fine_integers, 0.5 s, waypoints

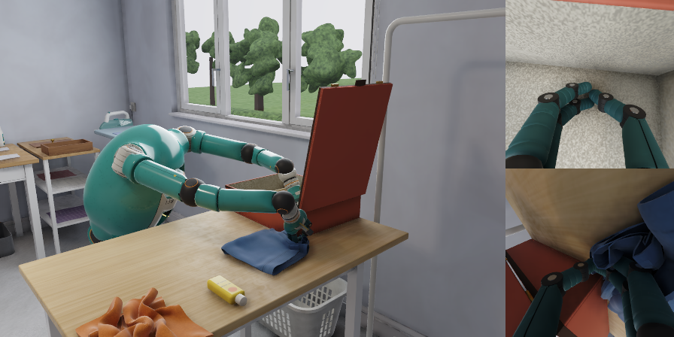R 732 -187 29, 18 65 -74, -54 -56 -63, 0, tips 0 3 141, 12 15 145, -12 14 148. L 723 -40 24, 47 -28 -83, -54 -84 -2, 0, tips 0 8 144, 12 -5 145, -12 0 141. Base. Camera 951 -1545 624, -28 93 -25, 96 28 -1
73151,-18707,2920,-22724,7680,477,0,0,294,14071,1152,1489,14521,-1151,1431,14799,72252,-3958,2426,27578,-8224,8383,0,0,782,14359,1152,-542,14548,-1151,3,14077,0,0,0

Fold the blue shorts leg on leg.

73910,-19003,2646,-22602,7641,385,42,0,1951,12984,1152,-179,13792,-1152,-1062,13563,72017,-3886,409,27705,-8238,8078,59,0,789,14385,1151,-517,14541,-1152,-674,14631,4,-3,-2
